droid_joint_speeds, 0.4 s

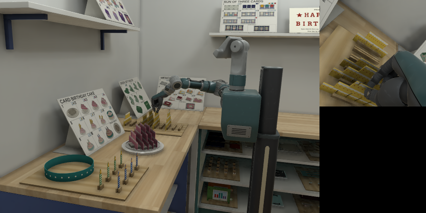R joints 96 81 -87 114 68 -66 43, 528 -342 118, 7 0 -100, 99 -11 7, 0, tips 15 41 125, 16 56 126, 7 43 74, -10 40 66, -21 39 59. Torso joints 533. Base. Camera 84 1333 504, 24 -95 -20, -97 -25 2

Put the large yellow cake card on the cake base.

[0.02, -0.01, 0.02, -0.01, 0.03, -0.03, -0.02, 1.00, 0.000, 0.010, -0.004, 0.000, -0.008, -0.004, 0.000, 0.000, -0.008, 0.000, 0.000, -0.006, -0.001, 0.000, -0.005, 0.000, 0.000, 0.000, 0.000]
